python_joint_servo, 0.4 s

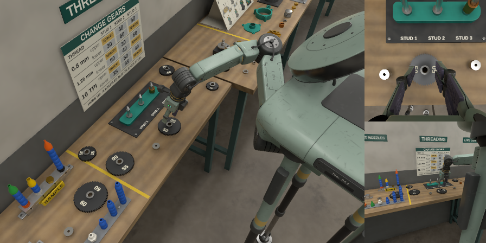R joints 53 106 -81 131 -88 79 65, 636 114 75, 30 8 -95, 27 -96 0, 47. Torso joints 618. Base. Camera -24 648 1015, 48 -44 -76, -68 -73 0
arm.servo_j([0.919, 1.854, -1.410, 2.287, -1.538, 1.370, 1.143])
arm.gripper.move(0.047)
torso.move(0.618)
base.move(0.000, 0.000, 0.000)

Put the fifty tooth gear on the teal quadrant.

arm.servo_j([0.906, 1.830, -1.479, 2.306, -1.607, 1.339, 1.171])
